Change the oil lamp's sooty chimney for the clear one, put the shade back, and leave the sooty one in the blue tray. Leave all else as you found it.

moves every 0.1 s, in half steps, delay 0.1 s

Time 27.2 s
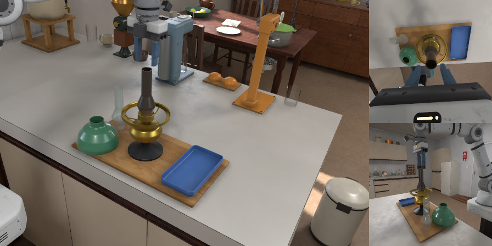C533 R478599484500600500586500449047e403548431

hold
R500520500
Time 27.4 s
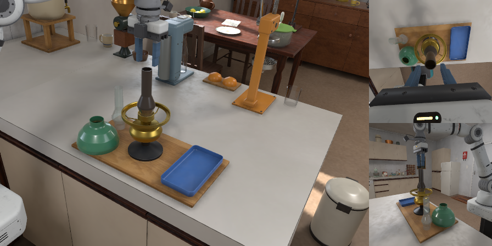C533 R478600484500600500586500449047e403548431

R500540500
R500552500
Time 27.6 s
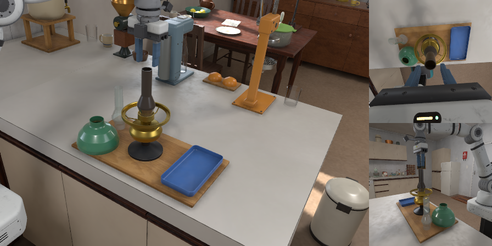C533 R479604484500600500586500449047e403548431

R498550499
R498540499
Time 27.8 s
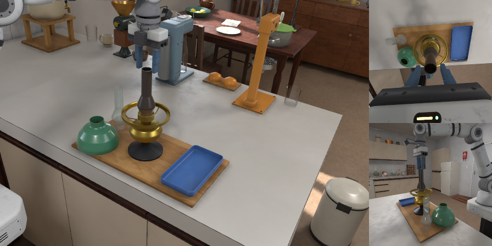C533 R479608484500600500586500449047e403548431

R500526500500500500492
R500514500
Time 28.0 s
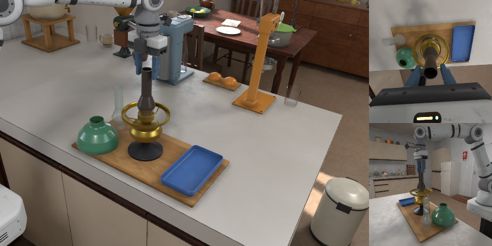C533 R478612484500600500586500449047e403548431

R500508500
hold
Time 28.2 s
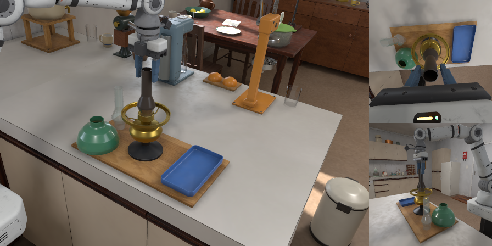C533 R479613484500600500586500449041e403548431

R500500500500500500492
hold
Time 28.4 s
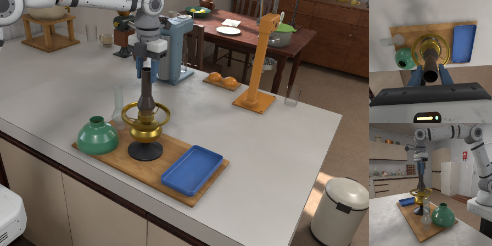C533 R478613484500600500586500449035e403548431

R500500500500500500492
hold
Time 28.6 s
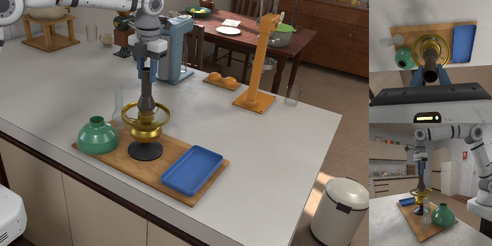C533 R479613484500600500586500449033e403548431

hold
R500482500
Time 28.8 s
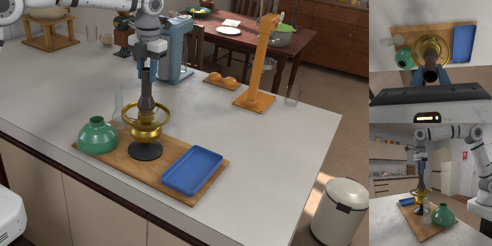C533 R479613484500600500586500449032e403548431

R501464498
R503444497
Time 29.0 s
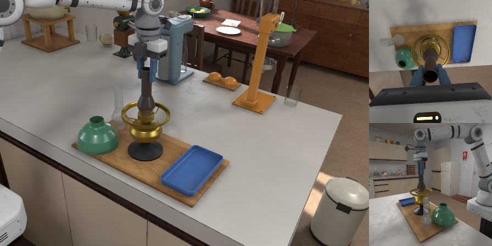C533 R479610484500600500586500449032e403548431

R510438493
R528450482
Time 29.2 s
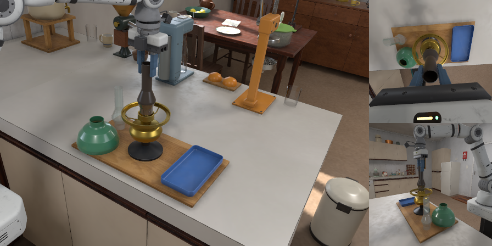C533 R479605484500600500586500449032e403548431

R552470469
R574486455
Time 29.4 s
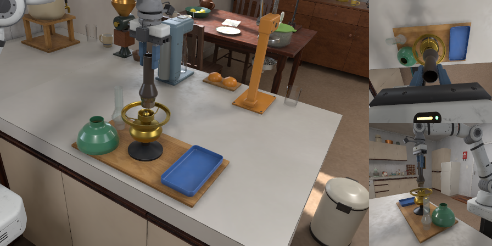C533 R484600480500600500586500449032e407550431

R588496448
R592502444
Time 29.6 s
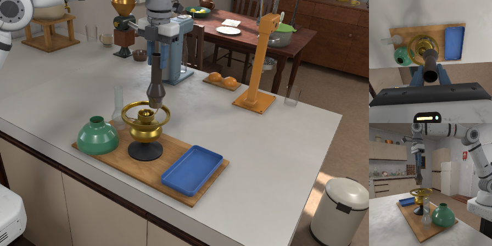C533 R493599475500600500586500449032e413553431

R592506444
R590518445
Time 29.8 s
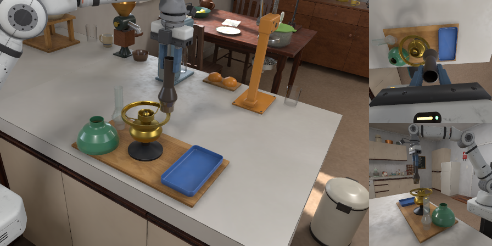C533 R503599469500600500586500449032e421558431

R585534449
R570558458
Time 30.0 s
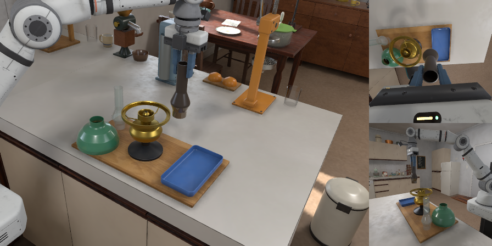C533 R512603464500600500586500449032e428563430

R553580467
R529596480
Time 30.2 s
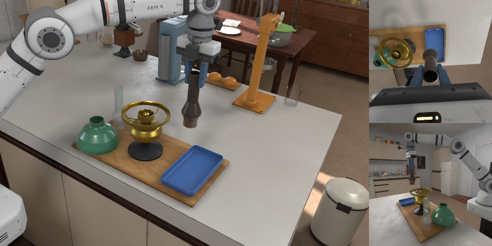C533 R517609461500600500586500449032e432566429

R511604490
R501602498
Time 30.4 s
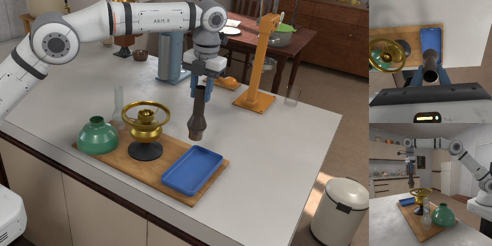C533 R520619459500600500586500449032e433566428

R498596499
R500576500
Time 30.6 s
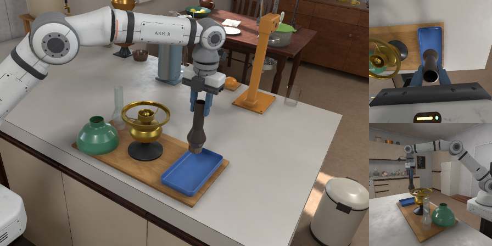C533 R520630459500600500586500449032e433567428

R500552500
R498524499
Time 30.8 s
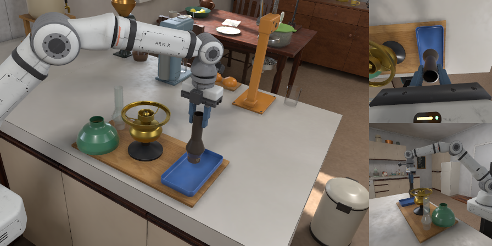C533 R520638459500600500586500449032e433567429

hold
hold
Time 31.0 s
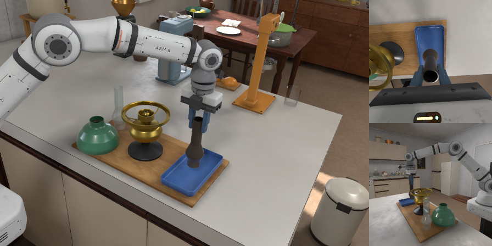C533 R520640459500600500586500449032e433567429

hold
R500512500
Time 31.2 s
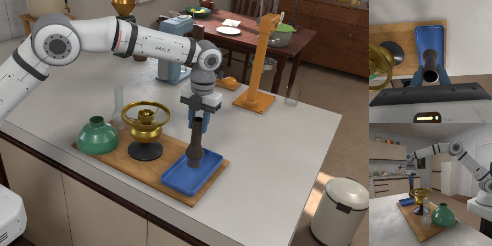C533 R520640459500600500586500449032e433567429

R500524500
R500530500
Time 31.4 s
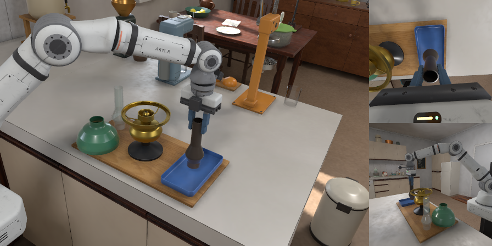C533 R520642459500600500586500449032e434568429

R500528500
R498524499
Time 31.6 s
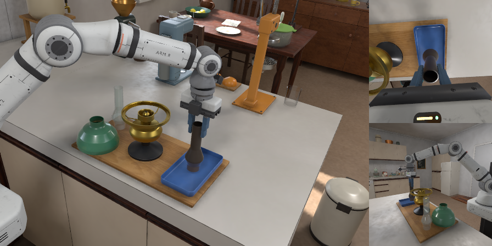C533 R520645459500600500586500449032e434568429

R500518500
hold
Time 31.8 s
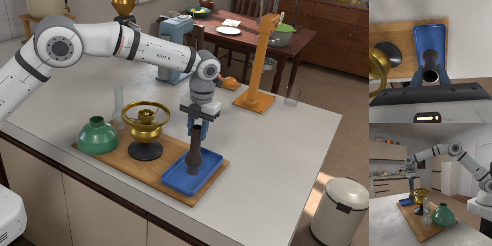C533 R520647459500600500586500449032e434568429

hold
R500504500500500500521
hold
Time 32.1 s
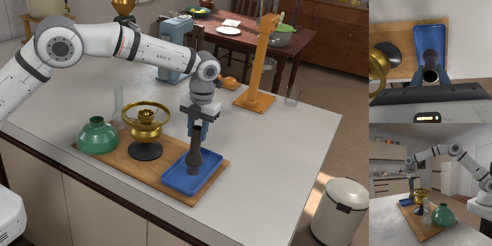C533 R520647459500600500586500449032e435568429

hold
hold
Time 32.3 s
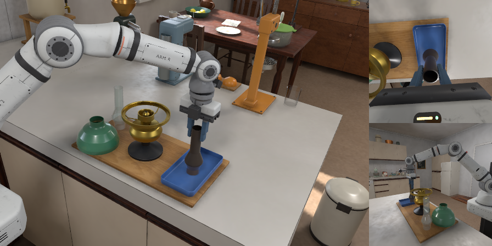C533 R520648459500600500586500449047e435569429

R500498500
hold
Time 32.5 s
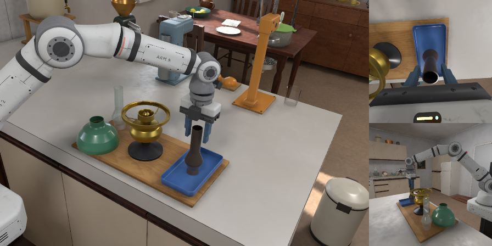C533 R520648459500600500586500449053e435569429

hold
hold
R500480500
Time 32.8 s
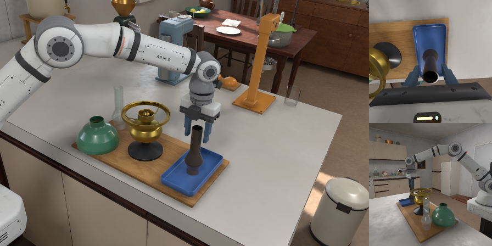C533 R520648459500600500586500449053e435569429

R500458500
R497434503
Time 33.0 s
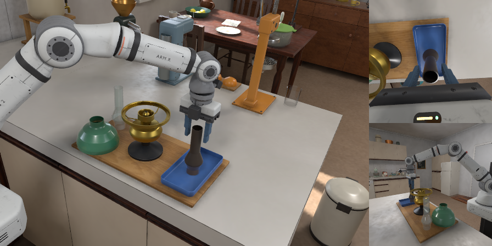C533 R520645459500600500586500449053e434568429

R490426507
R475442521
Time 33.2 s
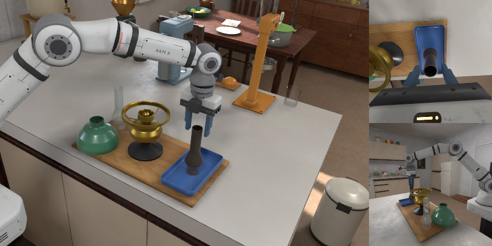C533 R519636459500600500586500449053e432566429

R455466539
R436488556
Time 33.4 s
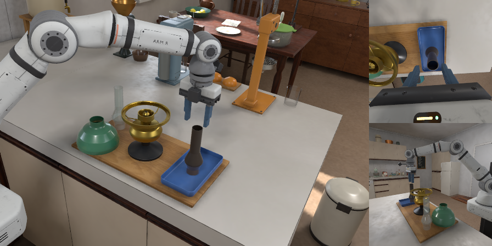C533 R516633462500600500586500449053e429564430

R425498567500500500494
R419502570
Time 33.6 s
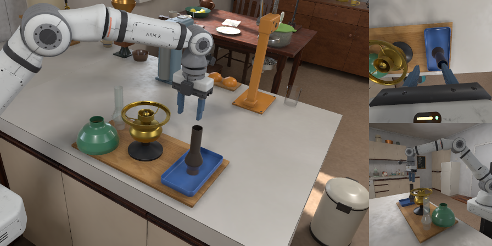C533 R509632468500600500586500449053e424560432

R417502569
R417504569
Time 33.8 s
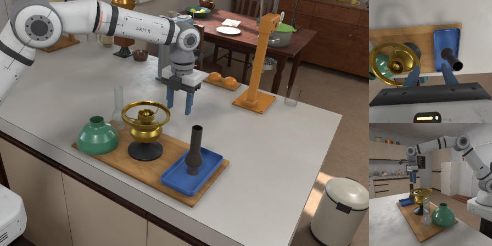C533 R498632478501600500586499449047e418557434

R416504571
R418504572
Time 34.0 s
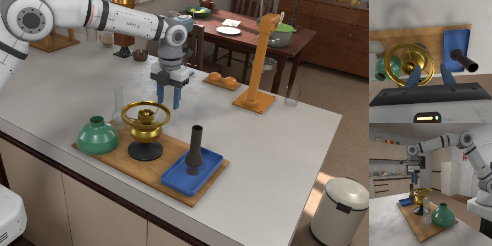C533 R490633485501600500586499449047e413555436

R418502572
R419502570
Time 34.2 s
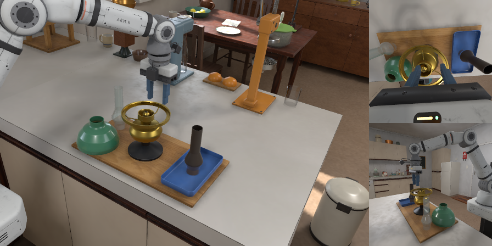C533 R481633493501600500586499449047e409553438

R419504570
R419504570
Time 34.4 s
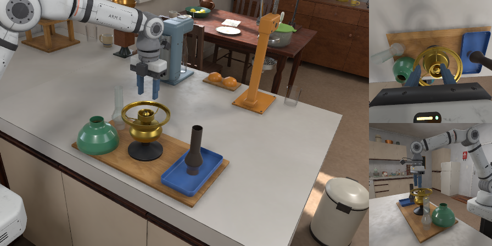C533 R473633500501600500586499449047e405552440

R419504570
R420504569
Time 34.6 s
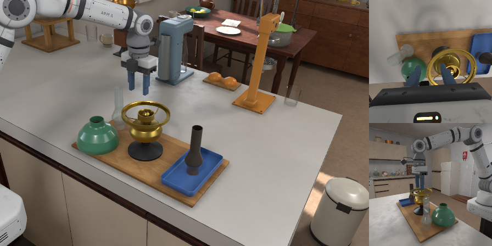C533 R464634508500600500586499449047e402552443

R426504565
R441502550
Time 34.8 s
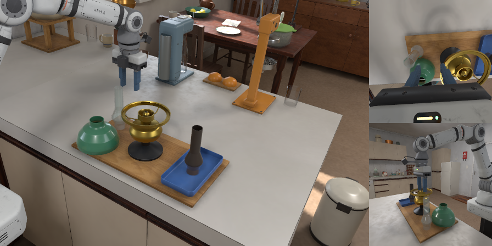C533 R458634513500600500586500449047e399552445

R460502534
R479500517
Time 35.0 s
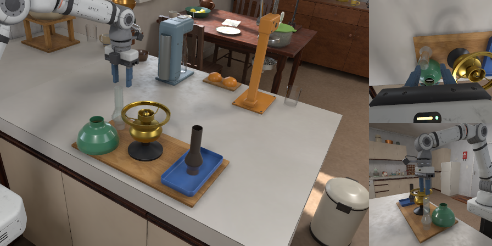C533 R451634518500600500586500449047e397552447

hold
hold
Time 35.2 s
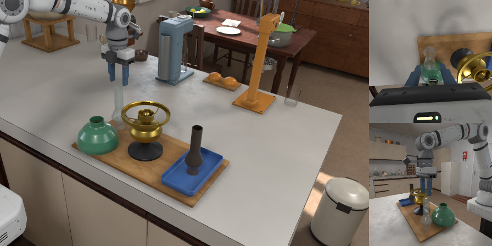C533 R450634519500600500586500449047e397552447

hold
R500500500
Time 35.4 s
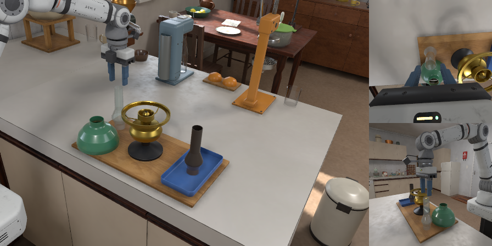C533 R450634519500600500586500449047e397552447

R500504500
R500520500
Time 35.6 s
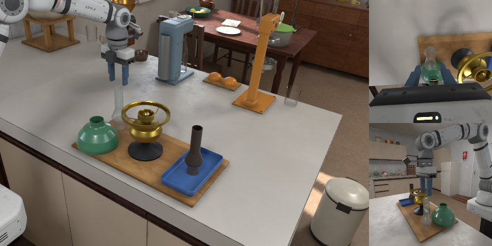C533 R450635519500600500586500449047e397552447

R500538500
R500550500
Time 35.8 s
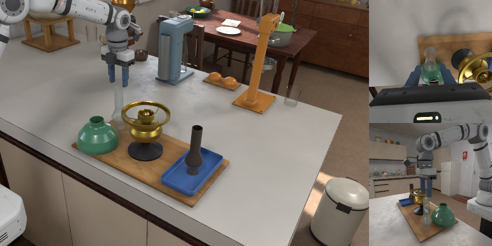C533 R450639519500600500586500449047e398553448

R499550497
R499540497
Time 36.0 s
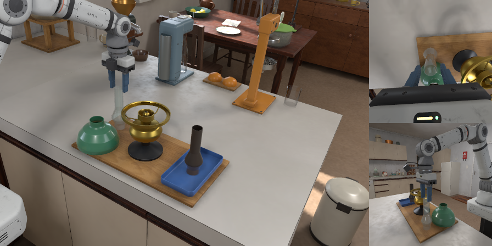C533 R450645519500600500586500449047e399554449

R500526500500500500492
R500514500
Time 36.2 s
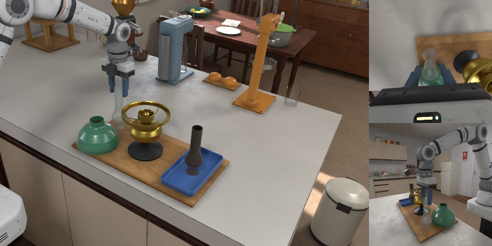C533 R450648519500600500586500449044e399554450

R500506500
R500502500500500500492
